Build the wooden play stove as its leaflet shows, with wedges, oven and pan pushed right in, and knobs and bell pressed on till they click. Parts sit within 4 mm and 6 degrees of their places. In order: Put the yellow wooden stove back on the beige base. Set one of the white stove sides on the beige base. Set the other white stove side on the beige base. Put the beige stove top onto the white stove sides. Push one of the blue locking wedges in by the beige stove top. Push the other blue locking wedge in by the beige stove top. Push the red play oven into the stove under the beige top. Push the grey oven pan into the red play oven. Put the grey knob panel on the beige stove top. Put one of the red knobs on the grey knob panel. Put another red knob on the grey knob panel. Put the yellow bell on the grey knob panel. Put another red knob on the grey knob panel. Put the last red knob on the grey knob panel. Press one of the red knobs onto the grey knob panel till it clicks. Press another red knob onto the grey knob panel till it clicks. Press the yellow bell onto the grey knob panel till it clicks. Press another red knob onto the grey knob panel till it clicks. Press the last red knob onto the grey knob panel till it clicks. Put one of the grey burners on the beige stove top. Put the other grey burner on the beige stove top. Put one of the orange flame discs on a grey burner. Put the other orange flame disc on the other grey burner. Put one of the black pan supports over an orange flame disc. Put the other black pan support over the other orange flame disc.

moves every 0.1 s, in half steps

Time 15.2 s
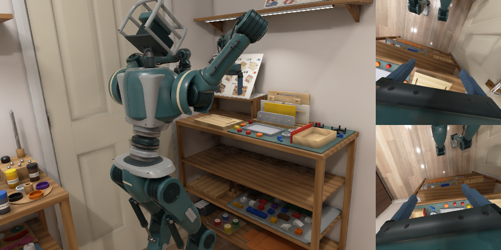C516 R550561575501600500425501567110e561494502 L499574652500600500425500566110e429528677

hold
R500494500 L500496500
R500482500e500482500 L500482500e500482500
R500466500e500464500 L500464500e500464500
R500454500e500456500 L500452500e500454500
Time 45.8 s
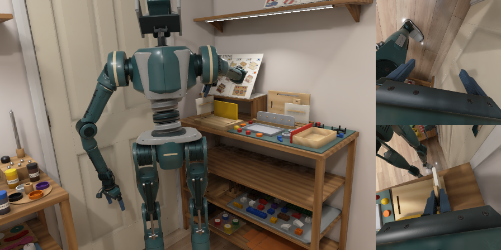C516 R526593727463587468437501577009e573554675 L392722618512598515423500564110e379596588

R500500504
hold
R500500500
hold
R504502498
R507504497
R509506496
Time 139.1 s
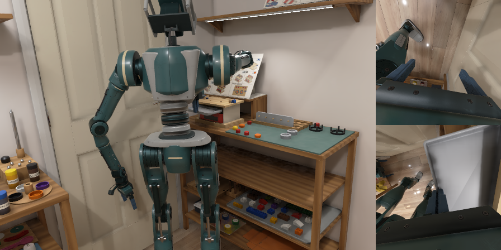C516 R512607682500600498573502569003e581531660 L410722622515598512437500577110e391597595

R494500496499496498500
R494500496500494500500
R497500497500494500500
R501500497500494500500
R506500500500494500500
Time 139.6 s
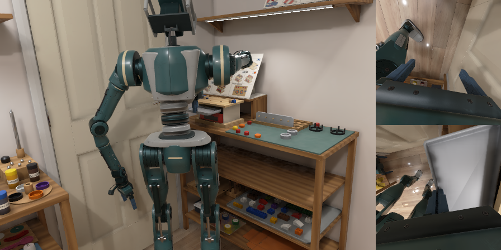C516 R512607681500600497569502573003e579531660 L410722622515598512437500577110e391597595

R511500500500494500500
R511500500500494500500
R510498498500494500500
R512498497
R511500495
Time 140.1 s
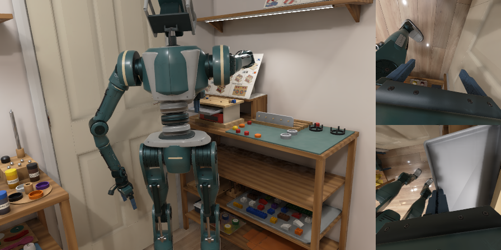C516 R515607681500600497566502575003e582531659 L410722622515598512437500577110e391597595

R509500496
R506500498
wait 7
R501498502
hold
hold
hold
R501500502
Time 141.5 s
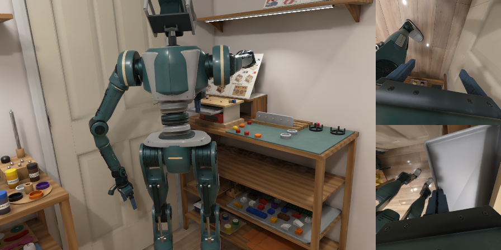C516 R516607681500600497566502575003e583531658 L410722622515598512437500577110e391597595

R501500502501502497500
hold
hold
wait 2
R499500503
hold
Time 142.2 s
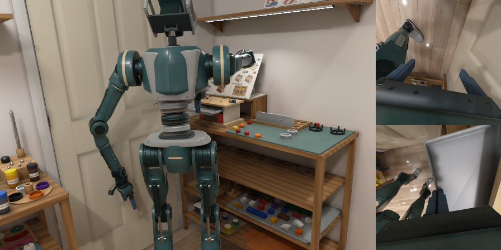C516 R516607681501600497566501575003e583531659 L410722622515598512437500577110e391597595

R500500500500502500500
hold
hold
R501500502
hold
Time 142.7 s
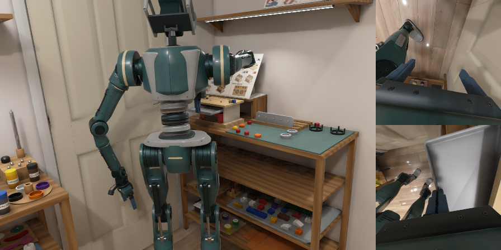C516 R516607681501600497567502574003e583531659 L410722622515598512437500577110e391597595

hold
hold
R501498502500502500500
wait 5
R499500503
hold
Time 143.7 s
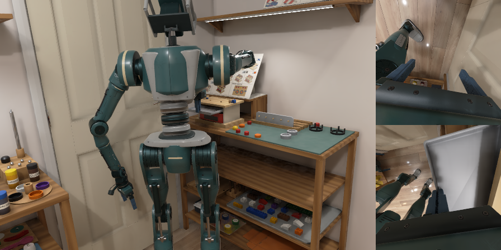C516 R516607682501600497568502574003e583531659 L410722622515598512437500577110e391597595

R500500500500502500500
hold
hold
hold
R501500502
hold
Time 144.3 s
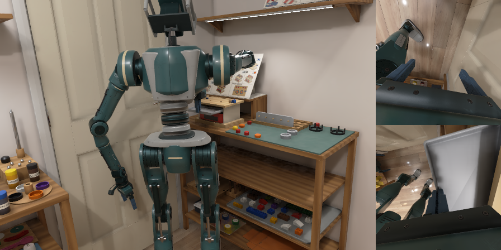C516 R516607682501600497568502573003e583531659 L410722622515598512437500577110e391597595

hold
hold
R505498511500504500500
R511496521500508500500
R518496527
R521498528502504499500
